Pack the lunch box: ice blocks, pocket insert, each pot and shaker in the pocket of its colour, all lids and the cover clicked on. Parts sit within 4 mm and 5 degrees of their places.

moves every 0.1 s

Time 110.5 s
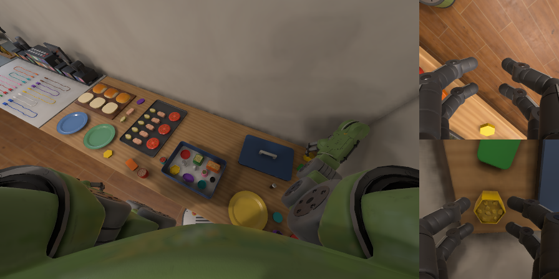C560 R651690329500600499412500547043t519470647i518530647m482530647r482471647e593622280 L367675274500600500407500462028t519522646i518478646m482478646r482521646e436634249 E500560

R501518503
R500512500
R499506499
hold
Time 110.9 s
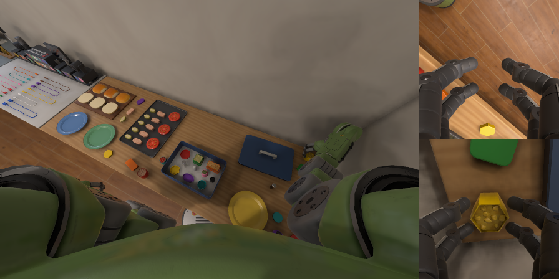C560 R652696330500600499414500551043t519470647i518530647m482530647r482471647e593621281 L367675274500600500407500462028t519522646i518478646m482478646r482521646e436634249 E500560

hold
Rt500504500i500497500m500497500r500503500
Rt500509500i500491500m500492500r500509500
R500499499t500512500i500487500m500488500r500512500
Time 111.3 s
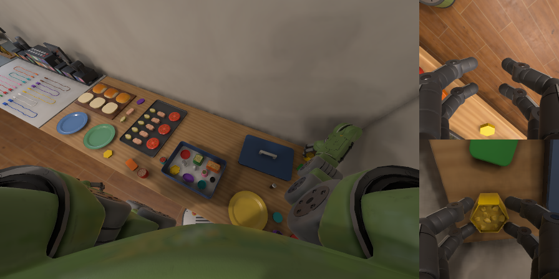C560 R652696330500600499414500551032t519477647i518525647m482525647r482476647e593621281 L367675274500600500407500462028t519522646i518478646m482478646r482521646e436634249 E500560

Rt500503499i500496499m500497499r500503499
Rt500505498i500492497m500493498r500507497
Rt500508496i500488495m500488495r500512495
Rt500509497i500487496m500487496r500514496
Rr500513496
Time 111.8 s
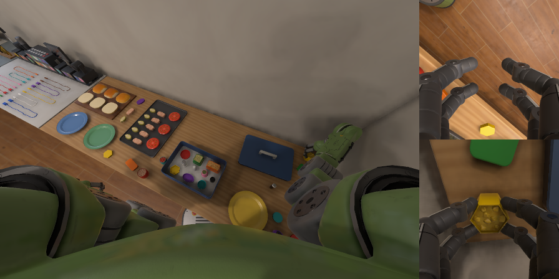C560 R652696330500600499414500551025t519480646i518521646m482522646r482479646e593621281 L367675274500600500407500462028t519522646i518478646m482478646r482521646e436634249 E500560

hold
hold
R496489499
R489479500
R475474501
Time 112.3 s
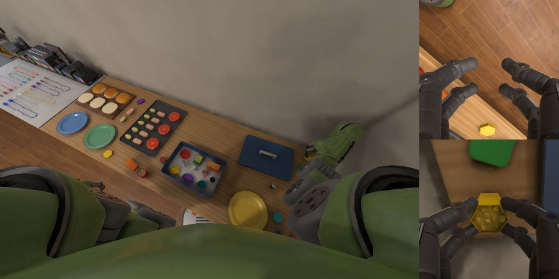C560 R650692330500600499414500551025t519480646i518521646m482521646r482479646e591622280 L367675274500600500407500462028t519522646i518478646m482478646r482521646e436634249 E500560

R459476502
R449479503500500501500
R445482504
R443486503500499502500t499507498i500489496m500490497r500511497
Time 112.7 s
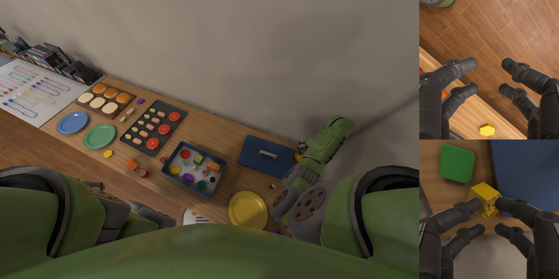C560 R632683332500600500414500551010t519486644i518512644m482512643r482489643e579628276 L367675274500600500407500462028t519522646i518478646m482478646r482521646e436634249 E500560

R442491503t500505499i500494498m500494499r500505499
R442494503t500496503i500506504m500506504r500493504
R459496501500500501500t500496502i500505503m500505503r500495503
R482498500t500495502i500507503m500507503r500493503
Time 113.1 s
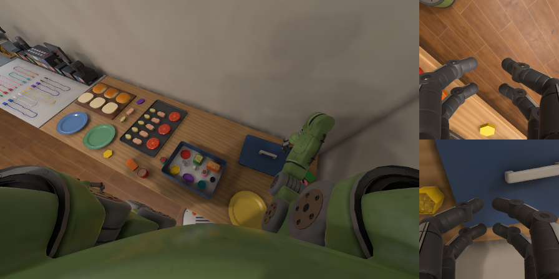C560 R611680333499600500414499551011t519486646i518513645m482513645r482487645e568632271 L367675274500600500407500462028t519522646i518478646m482478646r482521646e437634249 E500560

Rt500498501
Rm500502501r500497501
Ri500501501
R504500497t500498500i500502500m500502500r500497500
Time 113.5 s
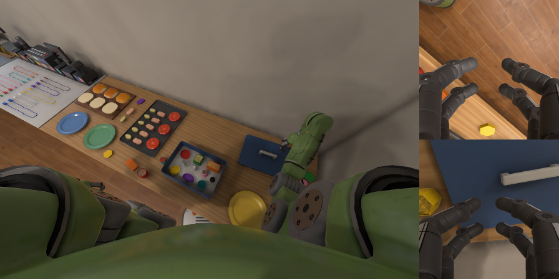C560 R610680333499600500414499551016t519484647i518516646m482516646r482484646e568632271 L367675274500600500407500462028t519522646i518478646m482478646r482521646e436634249 E500560

R510501493i500502500
R518502490500500499500t500496500i500504500m500504500r500496500
R523503487
R526503486t500496500i500505500m500505500r500495500
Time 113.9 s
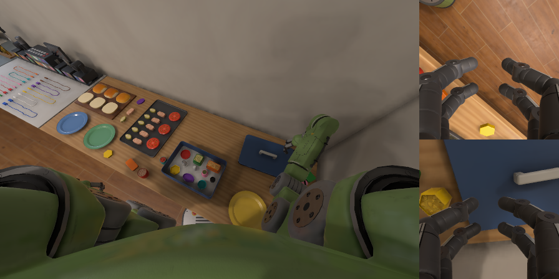C560 R616681330499600500414499551023t519480647i518519646m482519646r482480646e570632270 L367675274500600500407500462028t519522646i518478646m482478646r482521646e437634249 E500560

R527504486
R527504486500499499500t500496500i500505500m500505500r500495500
R526504486
R526503486t500495500i500505500m500505500r500495500
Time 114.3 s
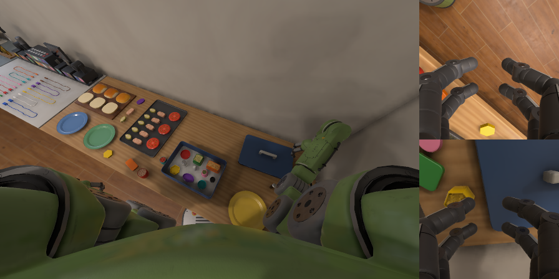C560 R627683324499600500413499550033t519476647i518524646m482525646r482475646e574632270 L367675274500600500407500462028t519522646i518478646m482478646r482521646e436634249 E500560

R526503486
R523503487t500497500i500504500m500503500r500497500
R518503489t500498500i500502500m500502500
R511501493
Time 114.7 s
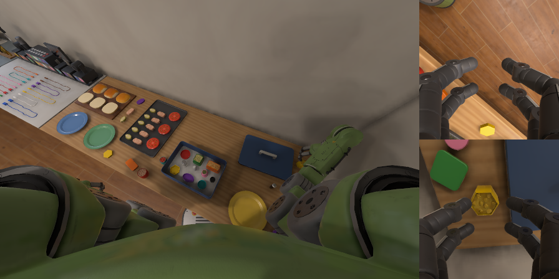C560 R636684319499600500413500550041t519471647i518529646m482528647r482472646e579631269 L367675274500600500407500462028t519522646i518478646m482478646r482521646e436634249 E500560

hold
hold
hold
R500506499
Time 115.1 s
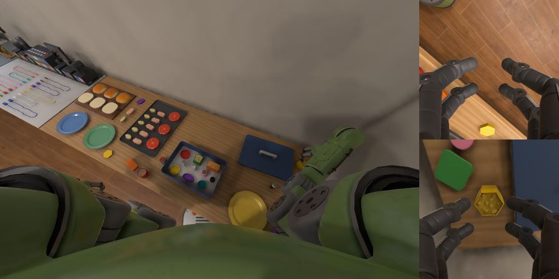C560 R637685319500600500413500550042t519471647i518529646m482529647r482471646e579631269 L367675274500600500407500462028t519522646i518478646m482478646r482521646e436634249 E500560

R500514499
R500521499
R500522500
R499519499
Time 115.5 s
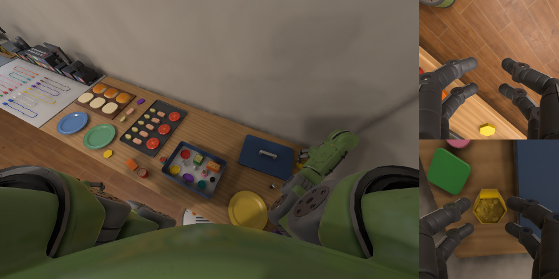C560 R638692319500600500413500550042t519471647i518529646m482529647r482471646e579632269 L367675274500600500407500462028t519522646i518478646m482478646r482521646e436634249 E500560

R499512499
R499506499
hold
hold
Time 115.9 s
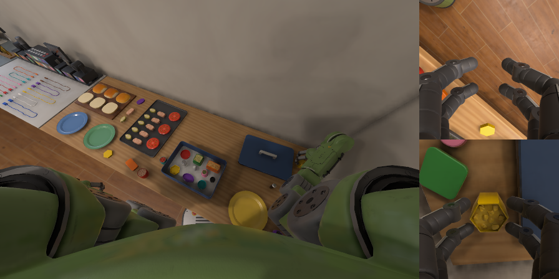C560 R637696319500600500413500550042t519471647i518529646m482529647r482471646e579633269 L367675274500600500407500462028t519522646i518478646m482478646r482521646e436634249 E500560

R500499499500500499500t500503500i500498500m500497500r500502500
Rt500508500i500492500m500492500r500508500
Rt500512500i500488500m500488500r500511500
Rt500502500i500497500m500497500r500502500
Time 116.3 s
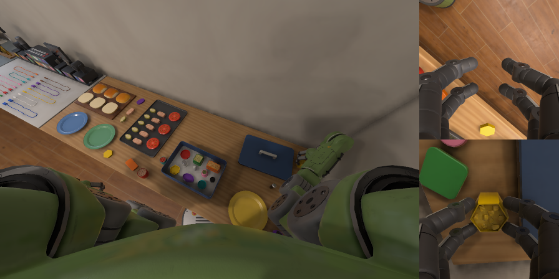C560 R637696319501600500413501550029t519478647i518523647m482523647r482477646e578633269 L367675274500600500407500462028t519522646i518478646m482478646r482521646e436634249 E500560

Rt500504498i500493498m500493498r500506498
Rt500508497i500489496m500488496r500511496
Rt500509497i500488496m500488496r500513496
hold
hold
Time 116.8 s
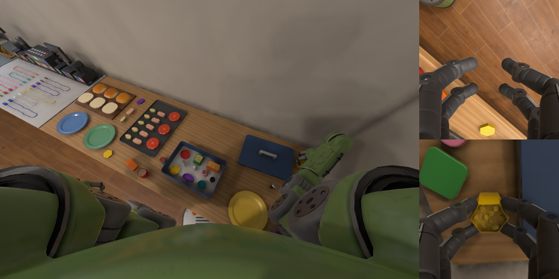C560 R637696319501600500413501550026t519479646i518521646m482521646r482479646e578633269 L367675274500600500407500462028t519522646i518478646m482478646r482521646e436634249 E500560

R497489500
R492480501r500511497
R478474505
R462475508500500501500
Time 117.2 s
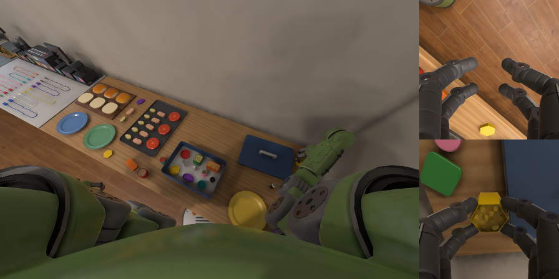C560 R631688320501600500413501550026t519479646i518521646m482521646r482479646e576633268 L367675274500600500407500462028t519522646i518478646m482478646r482521646e436634249 E500560

R452477511500499501500
R447482512
R445486511
R445489510501500502500
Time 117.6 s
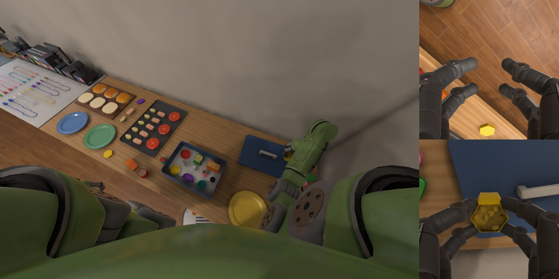C560 R610681325501600500413501549026t519479646i518521646m482521646r482479646e566634265 L367675274500600500407500462028t519522646i518478646m482478646r482521646e437634249 E500560

R444491509
R443492508
R443493507500499502500
R443493507
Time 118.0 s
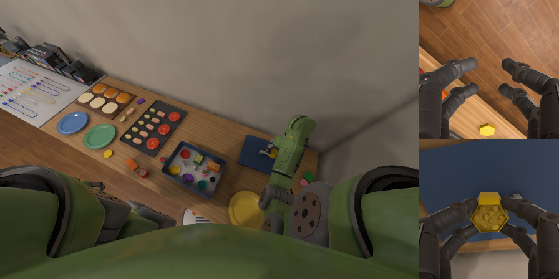C560 R587678329499600501413499549026t519479646i518521646m482521646r482479646e558636262 L367675274500600500407500462028t519522646i518478646m482478646r482521646e437634250 E500560

R443493506
R443493504
R443494502501499502500
R443493501
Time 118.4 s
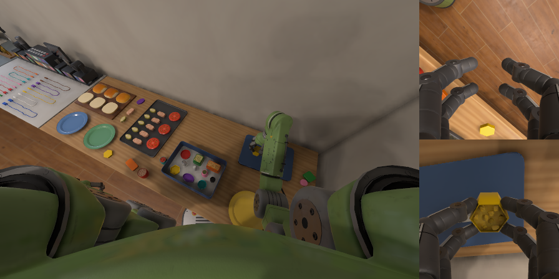C560 R564675331498600502412498548026t519479646i518521646m482521646r482479646e552636259 L367675274500600500407500462028t519522646i518478646m482478646r482521646e437634249 E500560

R443494499
R444493499e491495497 Le500501500
R444493497500500502500
R444493495
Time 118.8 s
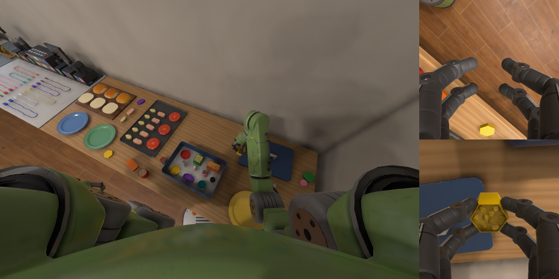C560 R541673331498600502412497548026t519479646i518521646m482521646r482479646e548636257 L367676274500600500407500462028t519522646i518478646m482478646r482521646e437635250 E500560

R443494494500499502500
R444494493
R444495491
R445498488501500502500
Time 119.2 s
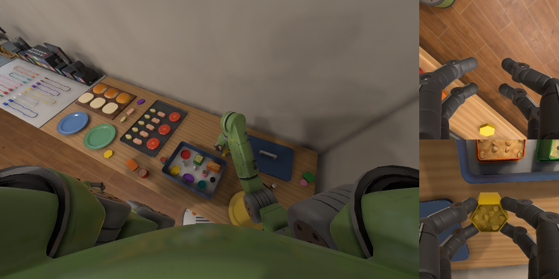C560 R518671328497600502412496547026t519479646i518521646m482521646r482479646e544636259 L367676274500600500407500462028t519522646i518478646m482478646r482521646e437635249 E500560

R445499486
R445499486
R445499485500499502500
R445500484
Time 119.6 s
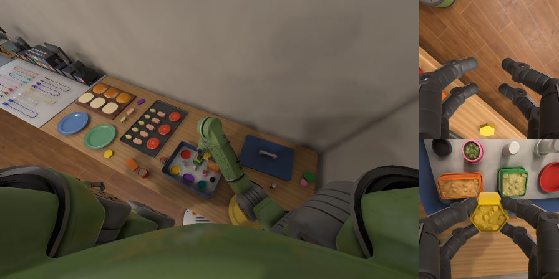C560 R495671323496600503412495547026t519479646i518521646m482521646r482479646e538637261 L367676274500600500407500462028t519522646i518478646m482478646r482521646e437635250 E500560

R445500483
R446499482
R447499481501499502500
R448499480
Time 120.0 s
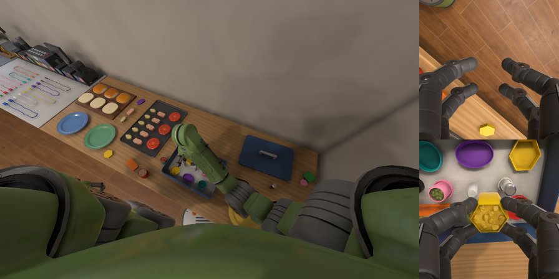C560 R473671316495600504411494546026t519479646i518521646m482521646r482479646e529637264 L367676274500600500407500462028t519522646i518478646m482478646r482521646e437635249 E500560

R450499480
R454499481
R465499486
R478499491500500502500
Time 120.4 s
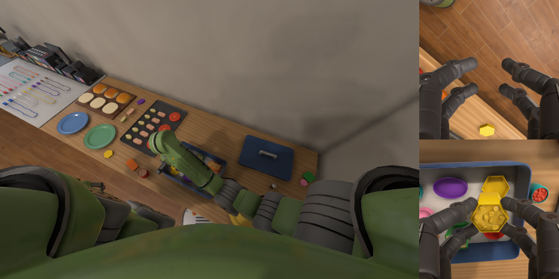C560 R456671309495600504411494546026t519479646i518521646m482521646r482479646e519635265 L368676274500600500407500462028t519522646i518478646m482478646r482521646e437635250 E500560

R490499496
R498499498
Re500493500
hold
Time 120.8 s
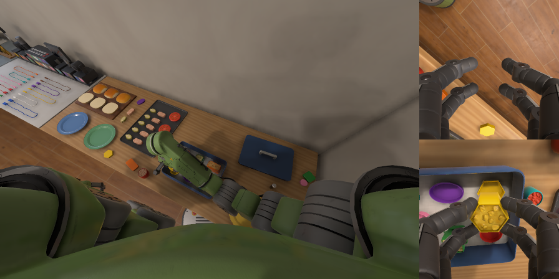C560 R454671309493600504411492546026t519479646i518521646m482521646r482479646e518635265 L367676274500600500407500462028t519522646i518478646m482478646r482521646e437635249 E500560

hold
R497507501500499500500
R494515502
R495525501
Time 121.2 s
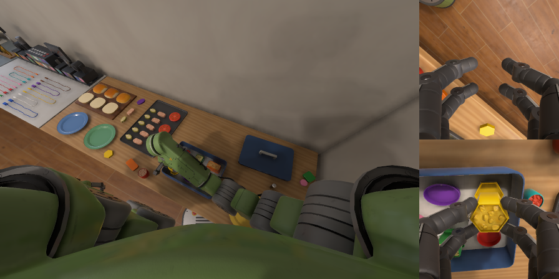C560 R452675309493600503411493545026t519479646i518521646m482521646r482479646e517635266 L367676274500600500407500462028t519522646i518478646m482478646r482521646e437635250 E500560

R499529501
R501528499
R502521499
R501515499
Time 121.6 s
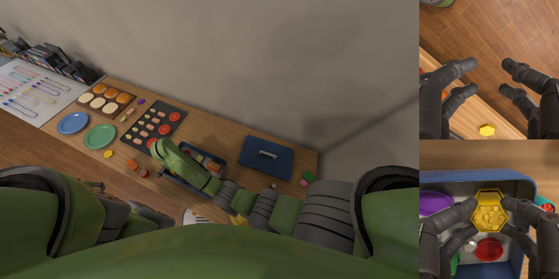C560 R452686310493600503411493545026t519479646i518521646m482521646r482479646e519637265 L367676274500600500407500462028t519522646i518478646m482478646r482521646e437635249 E500560

R501511499t500505498i500491497m500491497r500508497
Rt500502499i500497499m500497499r500503499
R501501499t500499500i500501500m500501500r500499500
Rt500499500i500501500m500501500r500499500
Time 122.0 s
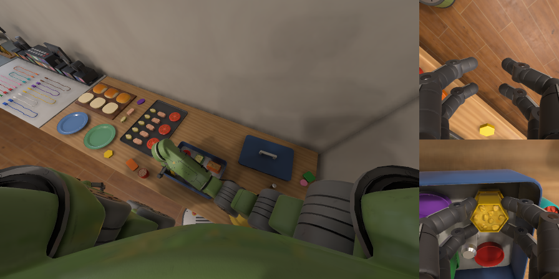C560 R452688310493600503411492545029t519478646i518522646m482522646r482478646e519638264 L367676274500600500407500462028t519522646i518478646m482478646r482521646e437635249 E500560

Rt500498500i500502500m500502500r500498500
Rt500498500i500502500m500502500r500498500
Rt500497500i500504500m500503500r500497500
Ri500503500
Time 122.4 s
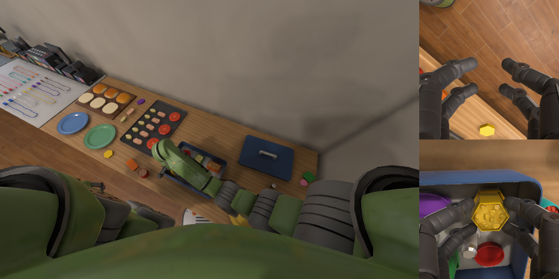C560 R452688310493600503411492545035t519475646i518526646m482525647r482475646e519638264 L367676274500600500407500462028t519522646i518478646m482478646r482521646e437635250 E500560

R501500499
hold
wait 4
R502499499
hold
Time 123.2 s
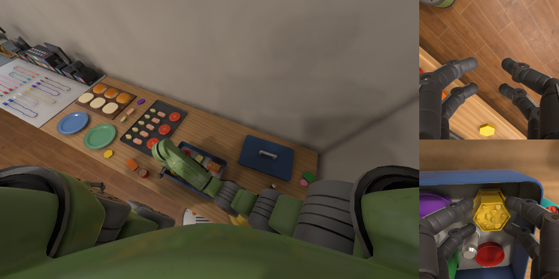C560 R452688310493600503411492545037t519474646i518527646m482526647r482474646e519638264 L367676274500600500407500462028t519522646i518478646m482478646r482521646e437635249 E500560

R502499499
Ri500499500
hold
R501498499
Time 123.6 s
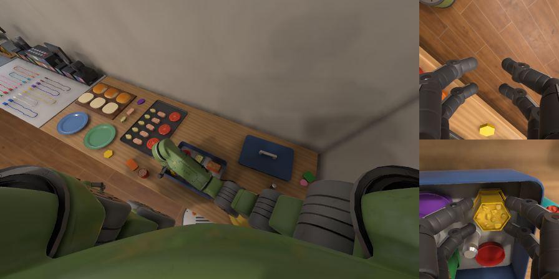C560 R452688310493600503411492545037t519474646i518527646m482526647r482474646e520638264 L367676274500600500407500462028t519522646i518478646m482478646r482521646e437635249 E500560

R502490500
R504480501
R516474507
R530475514t500499500i500501500m500501500r500499500
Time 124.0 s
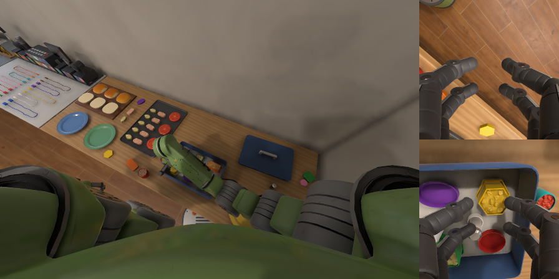C560 R457681312493600504411492545036t519474646i518526646m482526647r482474646e521637265 L368676274500600500407500462028t519522646i518478646m482478646r482521646e437635250 E500560

R543483519500500499500
R550492522
R553499521
R554500520499500498500
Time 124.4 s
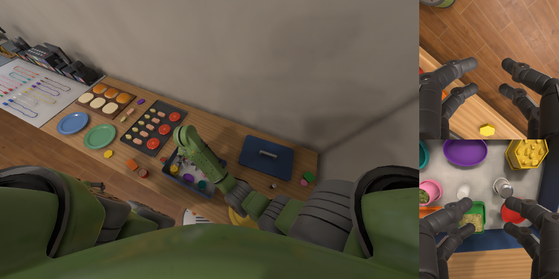C560 R476677320493600503411492545038t519473646i518527646m482527647r482473646e529639264 L367676274500600500407500462028t519522646i518478646m482478646r482521646e437635249 E500560

R555499518
R555498517
R556499515
R556500513500500498500
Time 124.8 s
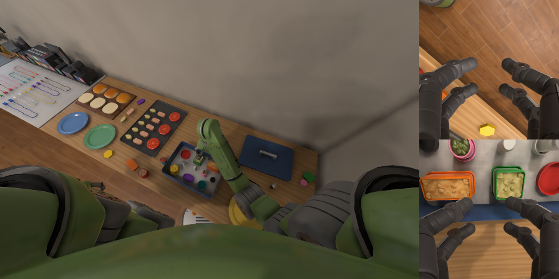C560 R498677327494600503411494545038t519473646i518527646m482527647r482473646e538640263 L367676274500600500407500462028t519522646i518478646m482478646r482521646e437635249 E500560

R557500511
R557499509
R558499507500500498500
R558499505
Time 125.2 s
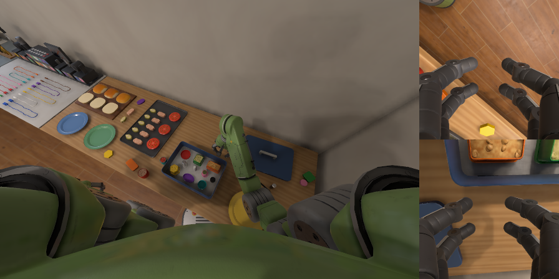C560 R521677330496600502411495545038t519473646i518527646m482527647r482473646e544640260 L367676274500600500407500462028t519522646i518478646m482478646r482521646e437635249 E500560

R558499503499500498500
R558499501
R558499500
R558499498500500498500
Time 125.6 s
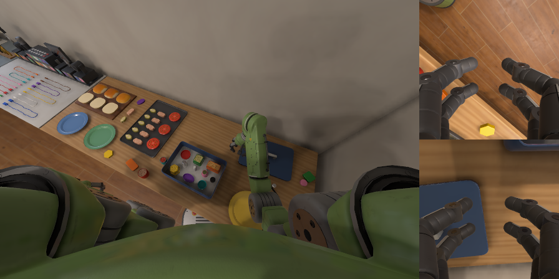C560 R545676331496600501411496545038t519473646i518527646m482527647r482473646e548639257 L367676274500600500407500462028t519522646i518478646m482478646r482521646e437635250 E500560

R558500496
R558499493500500498500
R557499489499500498500
R556499486
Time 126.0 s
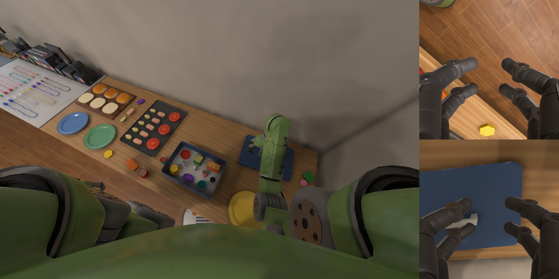C560 R568676328498600501411498545038t519473646i518527646m482527647r482473646e552637256 L367676274500600500407500462028t519522646i518478646m482478646r482521646e436635250 E500560

R555500484499500498500
R554500482
R551499481
R546499482
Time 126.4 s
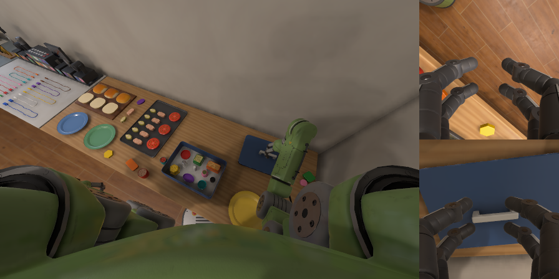C560 R589676321499600500411498545038t519473646i518527646m482527647r482473646e555636256 L367676274500600500407500462028t519522646i518478646m482478646r482521646e436635250 E500560

R534499487500500498500
R521499492
R509500496
R503500498
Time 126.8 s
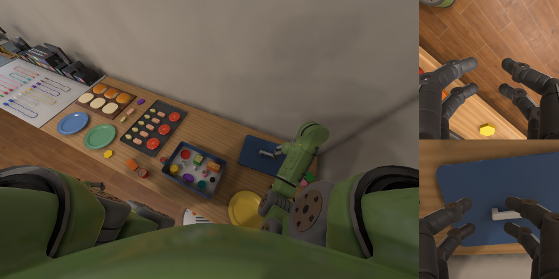C560 R596676318500600500411500545038t519473646i518527646m482527647r482473646e557636256 L367676274500600500407500462028t519522646i518478646m482478646r482521646e436635250 E500560

hold
hold
hold
hold
B496505498
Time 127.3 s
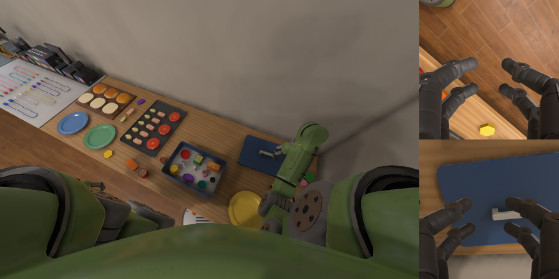C560 R596676318500600500411500545038t519473646i518527646m482527647r482473646e557636256 L367676274500600500407500462028t519522646i518478646m482478646r482521646e436635250 E500560

B489514493
B481524488
B474534484
B468542481
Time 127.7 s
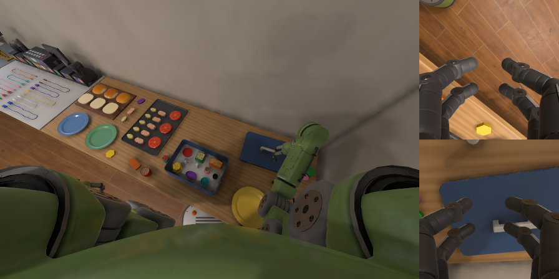C561 R595676317500600500411500545038t519473646i518527646m482527647r482473646e554635254 L366675273499600500407499462028t519522646i518478646m482478646r482521646e434635248 E500560

R497497497 B463548478
B461552476
B459554475
B460554474
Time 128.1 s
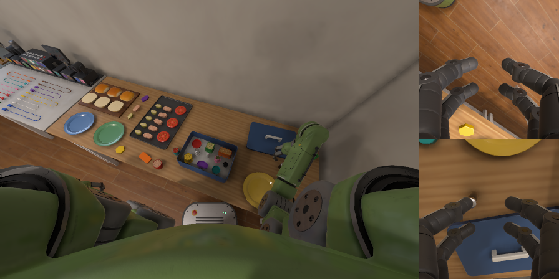C560 R597676318500600500411500545038t519473646i518527646m482527647r482473646e557636256 L367676274500600500407500462028t519522646i518478646m482478646r482521646e437635250 E500560

B461552475
B464548477
B468541481
B474534484
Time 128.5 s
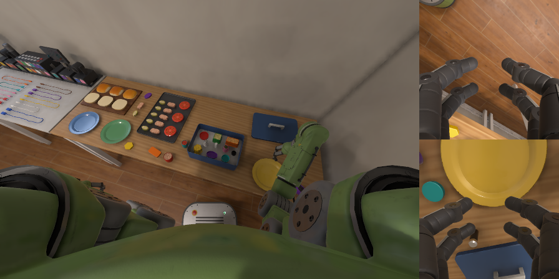C560 R597675318501600501411500545038t519473646i518527646m482527647r482473646e558636257 L368676275500600500407500462028t519522646i518478646m482478646r482521646e438635250 E500560

B481525488
B489514493
hold
hold
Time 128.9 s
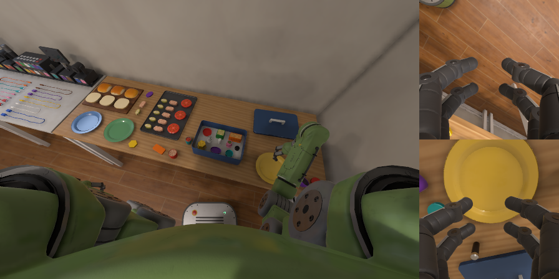C560 R598675318501600501411500545038t519473646i518527646m482527647r482473646e558636257 L368676275500600500407500462028t519522646i518478646m482478646r482521646e438635251 E500560

hold
hold
hold
hold
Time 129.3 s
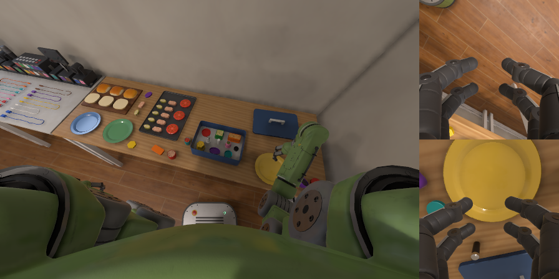C560 R596676318500600500411500545038t519473646i518527646m482527647r482473646e556636255 L367676274500600500407500462028t519522646i518478646m482478646r482521646e436635249 E500560

hold
hold
hold
L505500508500501500500i500499500m500499500r500501500
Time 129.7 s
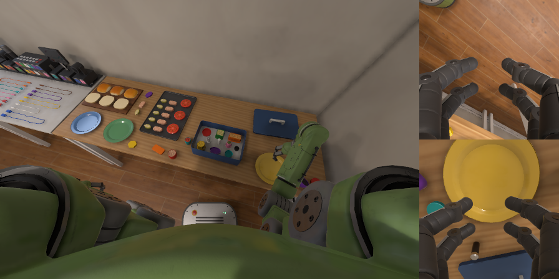C560 R597676318500600500411500545038t519473646i518527646m482527647r482473646e557636256 L367676274500600500407500462028t519522646i518478646m482478646r482521646e437635250 E500560

L510501517500503500500t500502500i500498500m500498500r500502500
L516503529500505500500
L521504537500507500500t500502500i500498500m500498500r500503500
L525504542501509500500
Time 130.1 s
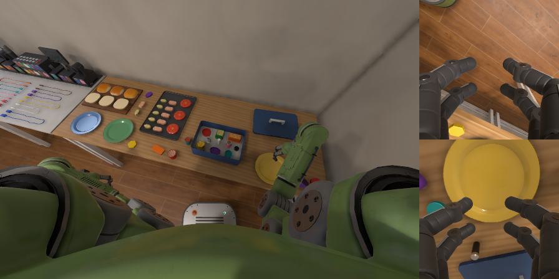C560 R597676318500600500411500545038t519473646i518527646m482527647r482473646e557636256 L373677285500600499405500468032t519524646i518476646m482476646r482523646e438636251 E500560

L528504543501509500500t500502500i500497500m500497500r500503500
L531504542501510500500
L533504541501510499500t500503500i500497500m500497500r500503500
L536504538501510499500
